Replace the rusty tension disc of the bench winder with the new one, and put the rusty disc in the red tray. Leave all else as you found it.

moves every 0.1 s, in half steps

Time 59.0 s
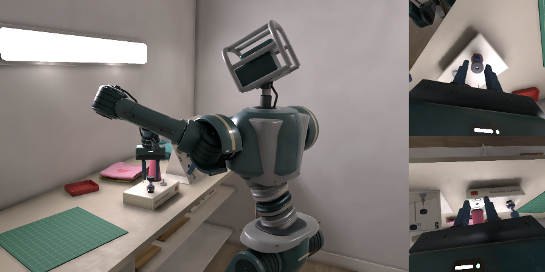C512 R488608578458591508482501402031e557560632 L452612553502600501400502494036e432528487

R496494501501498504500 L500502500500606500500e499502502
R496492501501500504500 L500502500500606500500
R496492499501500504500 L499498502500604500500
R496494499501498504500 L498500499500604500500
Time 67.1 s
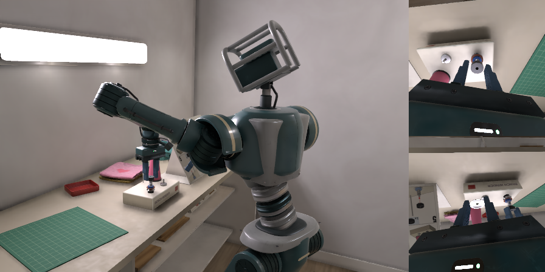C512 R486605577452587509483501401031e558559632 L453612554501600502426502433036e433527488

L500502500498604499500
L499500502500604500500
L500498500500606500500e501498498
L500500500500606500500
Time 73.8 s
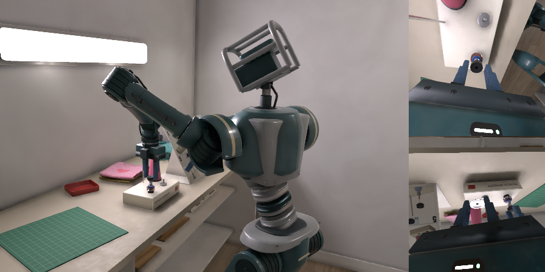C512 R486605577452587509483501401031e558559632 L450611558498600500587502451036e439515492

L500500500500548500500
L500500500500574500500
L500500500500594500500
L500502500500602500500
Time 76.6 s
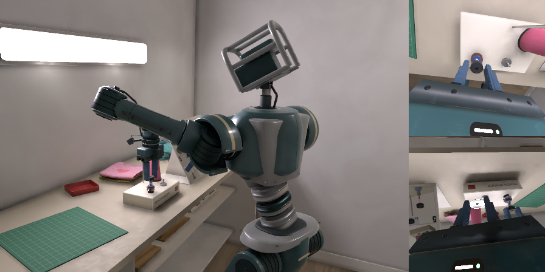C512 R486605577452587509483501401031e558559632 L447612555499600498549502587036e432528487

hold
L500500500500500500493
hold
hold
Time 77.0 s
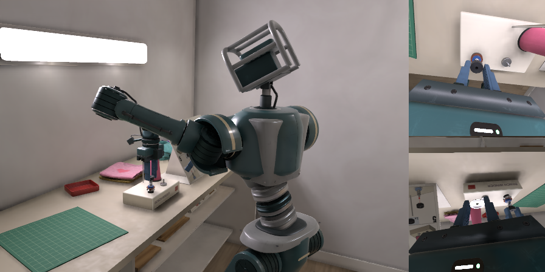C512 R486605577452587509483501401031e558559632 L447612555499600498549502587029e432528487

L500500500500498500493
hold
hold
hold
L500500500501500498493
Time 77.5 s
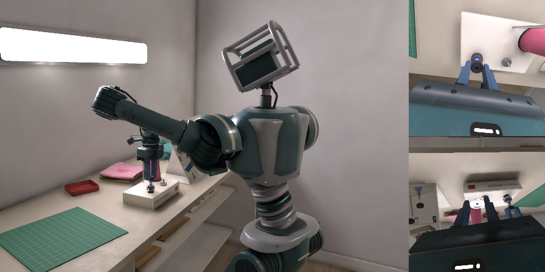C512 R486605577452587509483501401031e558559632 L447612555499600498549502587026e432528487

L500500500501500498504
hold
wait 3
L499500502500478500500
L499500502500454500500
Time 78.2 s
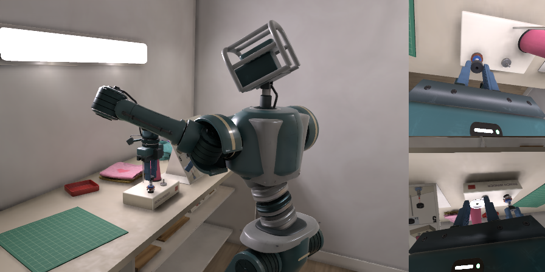C512 R486605577452587509483501401031e558559632 L447612555500600498543502590026e432528487

L500500500500428500500
L500500500500406500500
L500500500500396500500
L500500500500396500500
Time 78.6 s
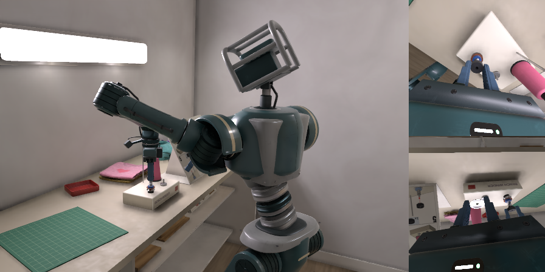C512 R486605577452587509483501401031e558559632 L448612553501600498480502598026e434525488

L500500500500396500500
L500498500499396502500
L500498500499394502500
L498498499500394500500
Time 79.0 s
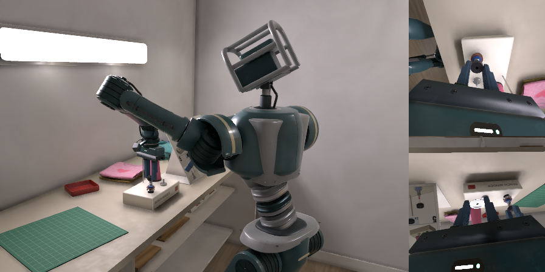C512 R486605577452587509483501401031e558559632 L450612552502600499423502564026e436521490

L498498499500394500500e504490499
L498498499500394500500e497504497
L498498499500396500500
L500496500500396500500e501500498
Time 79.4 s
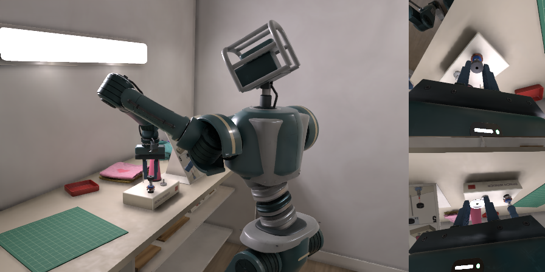C512 R486605577452587509483501401031e558559632 L452612553502600501402502480026e436519490

L500496500500396500500e498504495
L500496500500394500500
L502496501500394500500e500500500
L502496501500394500500e499502497
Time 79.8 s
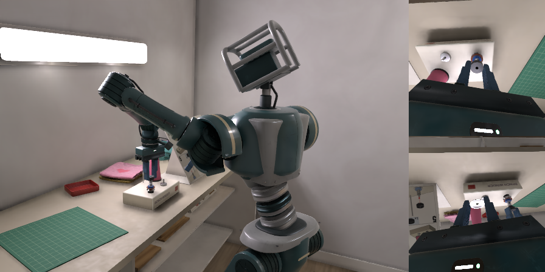C512 R486605577452587509483501401031e558559632 L453612555500600502444502417026e436519490

L502496501500394500500e499502497
L502496501500396500500e499502497
L502494501500396500500
L502494501500394500500e499500497
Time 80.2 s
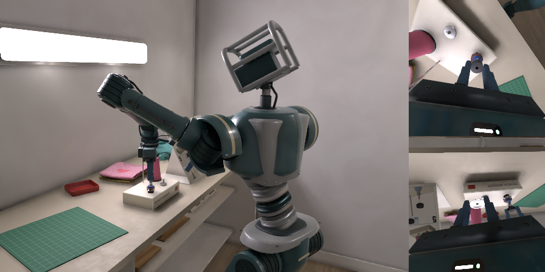C512 R486605577452587509483501401031e558559632 L452612557499600501519502402026e437519490

L502494501500394500500
L501494503500398500500e504492501
L502494501500416500500
L502494501502438501500
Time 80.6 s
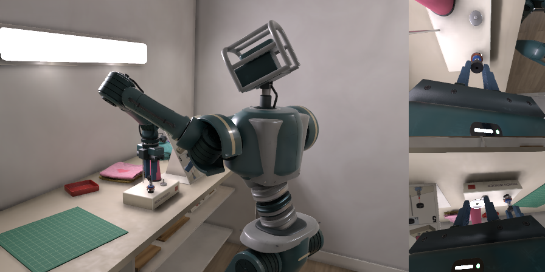C512 R486605577452587509483501401031e558559632 L450612558498600500579501439026e437518491

L502494501502468501500
L502494501500490500500
hold
hold
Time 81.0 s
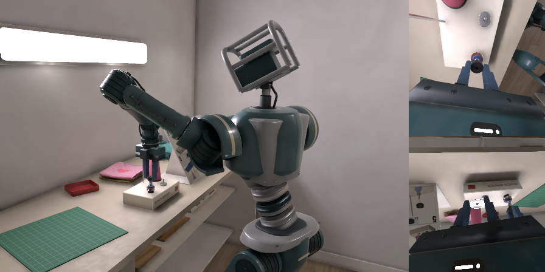C512 R486605577452587509483501401031e558559632 L450612558498600500587502451026e438517491

L502494501500500500515
L502494501500500500509
hold
hold
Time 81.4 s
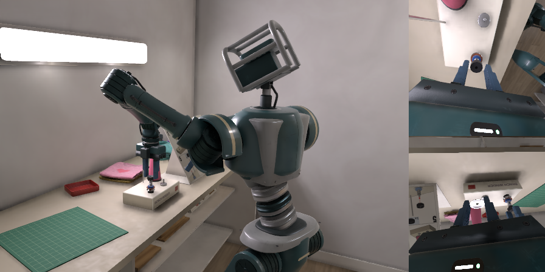C512 R487605577452587509483501401031e558559632 L450611558498600500587502451035e438517491

hold
L500502500
hold
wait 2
L500500500500522500500
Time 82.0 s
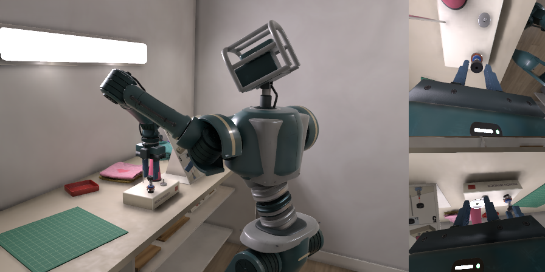C512 R486605577452587509483501401031e558559632 L450611558498600500587502451035e438517491

L500500500500548500500
L500500500500574500500
L500502500500594500500
L500502500500602500500
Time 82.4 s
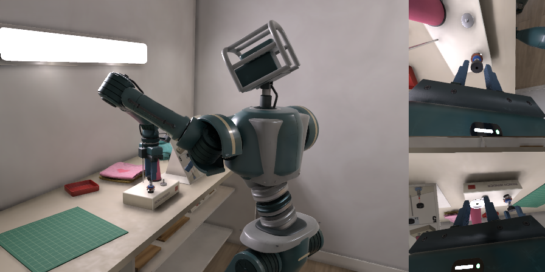C512 R486605577452587509483501401031e558559632 L451611558498600501552502414035e436520490

L502500501500604500500e486524491
L500500500500604500500
L500500500500606500500
L500500500500606500500
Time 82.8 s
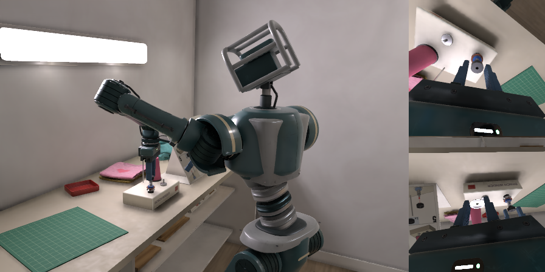C512 R486605577452587509483501401031e558559632 L453611556499600502476502403035e434524488

L500500500498604499500
L498500499498604499500e491520495
L498500499500606500500
L500502500500604500500
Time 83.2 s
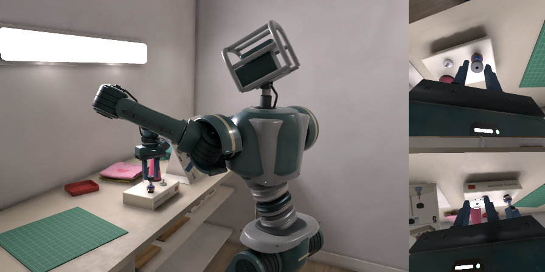C512 R486605577452587509483501401031e558559632 L453611554501600501415502448035e432528487

L502500501500604500500
L500500500500604500500e502496501
L500500500500606500500
L500500500500606500500
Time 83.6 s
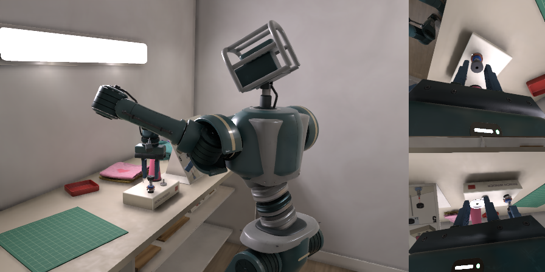C512 R486605577452587509483501401031e558559632 L451611552502600500403502523035e432528487

L500500500500606500500
L498500499500604500500e502494501
L500500500500604500500
L499502502500606500500
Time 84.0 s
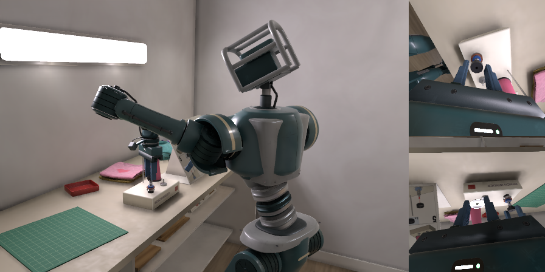C512 R486605577452587509483501401031e558559632 L449611553501600499448502585035e432528487

L500504500500606500500
L500502500500606500500e503494503
L502500501500600500500
L500498500500582500500
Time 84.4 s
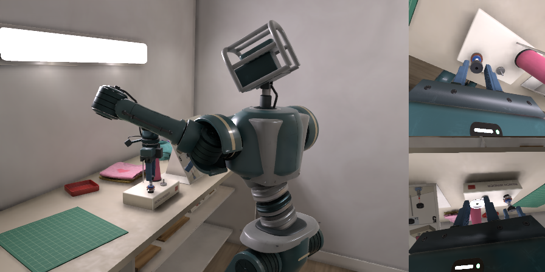C512 R486605577452587509483501401031e558559632 L447612554500600498523502597035e432528487

L498500499500560500500
L500500500500532500500
hold
hold
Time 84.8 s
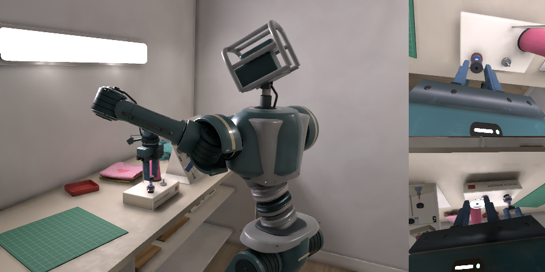C512 R486605577452587509483501401031e558559632 L447612555500600498549502587035e432529487

hold
L500500500500500500493
hold
hold
L500500500500500500493
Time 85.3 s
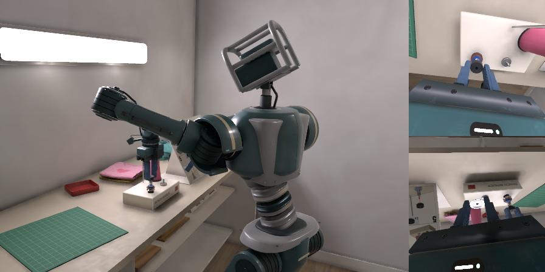C512 R486605577452587509483501401031e558559632 L447612555500600498549502587029e432529487

hold
hold
hold
L499500502502500501493
L499500502502500501504
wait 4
L499500502500478500500
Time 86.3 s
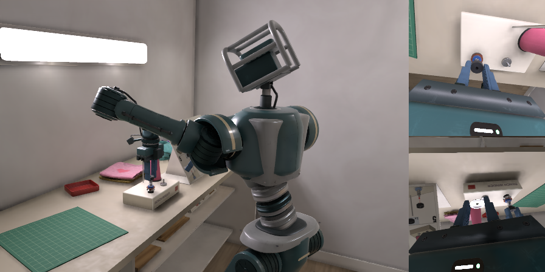C512 R486605577452587509483501401031e558559632 L447612555499600498549502587026e432529487

L501500503500452500500
L501498503500426500500
L501498503500406500500
L502498501502396501500e506488502
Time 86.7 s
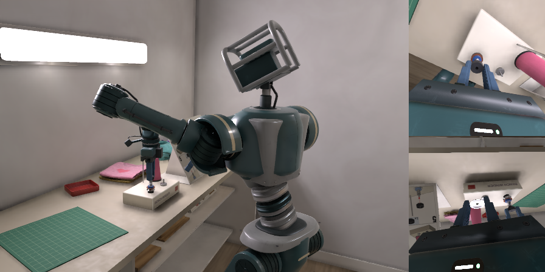C512 R486605577452587509483501401031e558559632 L448612553500600498501502600026e433526488

L502498501502392501500
L500498500500394500500
L500498500500396500500
L500498500500394500500
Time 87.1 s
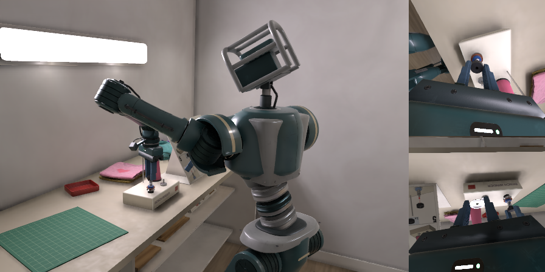C512 R486605577452587509483501401031e558559632 L449612552501600499437502578026e434523489

L500498500500394500500
L500498500500394500500e507486505
L500498500500394500500
L500498500500394500500e501498498
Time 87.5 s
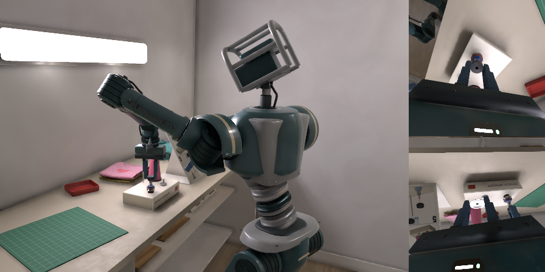C512 R486605577452587509483501401031e558559632 L452612553502600500400502500026e436519490

L500498500500394500500
L500496500500396500500e503496499
L502496501500396500500e498504495
L503496499500394500500
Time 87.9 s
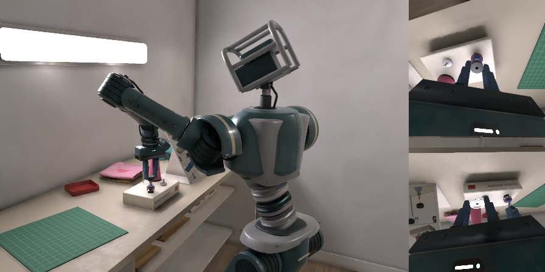C512 R486605577452587509483501401031e558559632 L453612554501600501422502437026e436520490

L503496499500394500500e498502495
L501494498500394500500e498502495
L501494498500396500500e501496498
L502494501500394500500e499500497
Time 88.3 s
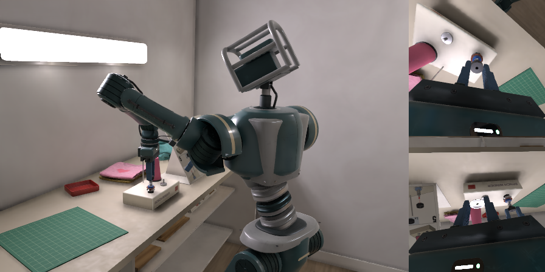C512 R486605577452587509483501401031e558559632 L452612557500600501500501400026e436519490

L502494501500394500500
L502494501500396500500e509486503
L502494501500400500500
L502494501500418500500
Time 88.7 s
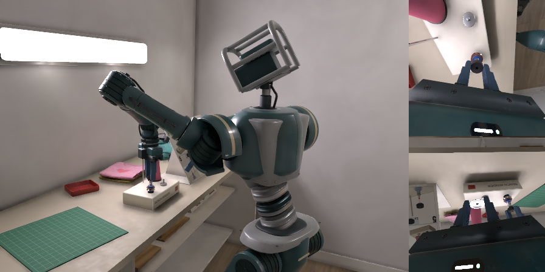C512 R486605577452587509483501401031e558559632 L451612558499600501570501428026e438517491

L502494501500440500500
L502494501500468500500
hold
L502494501500498500500
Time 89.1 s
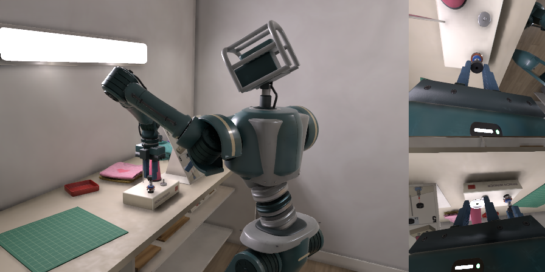C512 R486605577452587509483501401031e558559632 L450612558499600500587501451026e439515492

hold
hold
L502494501500500500514
L502494501500500500509
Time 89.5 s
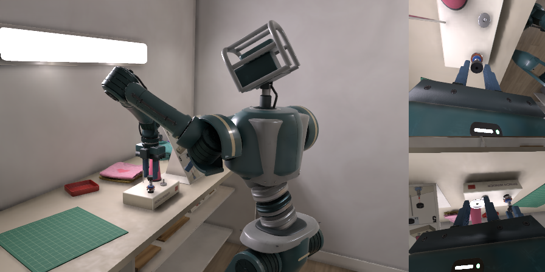C512 R486605577452587509483501401031e558559632 L450611558498600500587502451035e439515492

hold
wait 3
L500500500
hold
hold
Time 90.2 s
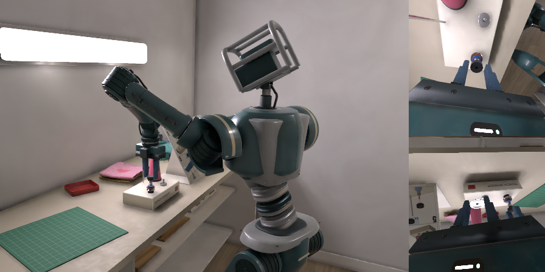C512 R486605577452587509483501401031e558559632 L450611558498600500587501451035e439515492

L500500500500522500500
L500500500500548500500
L500500500500574500500
L498500499500594500500
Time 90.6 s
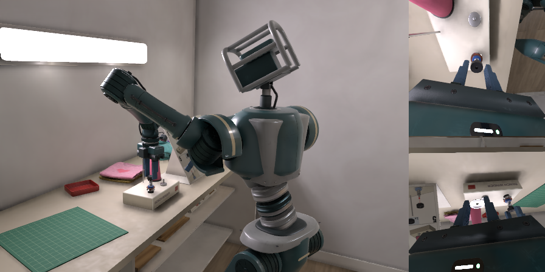C512 R486605577452587509483501401031e558559632 L451611558499600501567501426035e438517491

L500500500500604500500
L500502500500606500500e484526490
L500502500500604500500
L500502500500604500500
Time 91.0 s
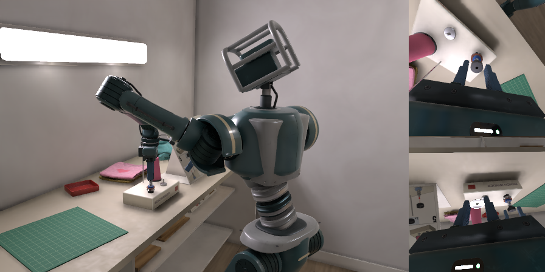C512 R486605577452587509483501401031e558559632 L453611557499600501496501400035e435522489

L502500501500606500500
L500500500500604500500
L500500500500604500500e490520492
L500500500500604500500
